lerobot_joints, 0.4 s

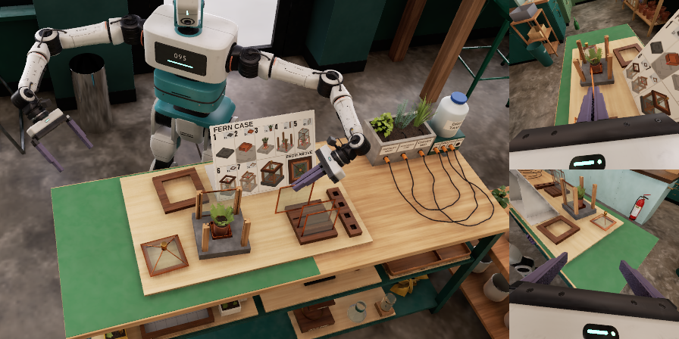R joints 80 59 -83 79 -47 62 -69, 564 -223 200, 20 76 -62, 97 -26 0, 128. L joints 76 94 -78 66 -37 82 -89, 426 547 236, 46 -62 -63, -82 -57 -4, 2. Torso joints 403. Base. Camera 1596 608 1600, -65 -12 -75, -30 95 11
{"right_j1.pos": 80.2, "right_j2.pos": 59.4, "right_j3.pos": -83.4, "right_j4.pos": 78.7, "right_j5.pos": -47.1, "right_j6.pos": 62.1, "right_j7.pos": -69.5, "right_grip.pos": 100, "left_j1.pos": 75.8, "left_j2.pos": 93.9, "left_j3.pos": -78.4, "left_j4.pos": 66.3, "left_j5.pos": -37.4, "left_j6.pos": 81.8, "left_j7.pos": -88.6, "left_grip.pos": 2, "t1.pos": 402.6, "forward.pos": 0.0, "left.pos": 0.0, "turn_left.pos": 0.0}

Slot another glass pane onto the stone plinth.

{"right_j1.pos": 80.2, "right_j2.pos": 59.4, "right_j3.pos": -83.4, "right_j4.pos": 78.7, "right_j5.pos": -47.0, "right_j6.pos": 62.1, "right_j7.pos": -69.5, "right_grip.pos": 100, "left_j1.pos": 79.3, "left_j2.pos": 85.7, "left_j3.pos": -72.0, "left_j4.pos": 71.3, "left_j5.pos": -44.9, "left_j6.pos": 78.8, "left_j7.pos": -74.3, "left_grip.pos": 0, "t1.pos": 402.7, "forward.pos": 0.0, "left.pos": 0.0, "turn_left.pos": 0.0}
